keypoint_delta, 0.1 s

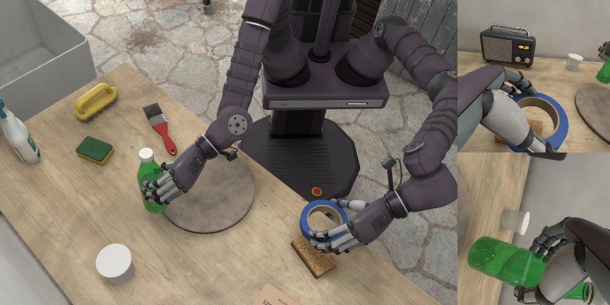R -183 844 528, -86 50 10, -12 0 -99, 55, tips 17 8 140, 21 78 141, 4 78 140, -12 76 136, -27 75 121. L 227 861 437, -62 70 35, 56 8 82, 101, tips 15 15 141, 21 -96 142, 4 -106 141, -13 -102 137, -28 -102 121. Camera 994, 0 81 59, 100 0 0

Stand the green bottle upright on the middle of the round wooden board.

R561499532500498490501499520t499536492i499479495m500488497r500495499l500500500 L500500500492498487509501512t500469504i497514500m503520500r501507501l500499500
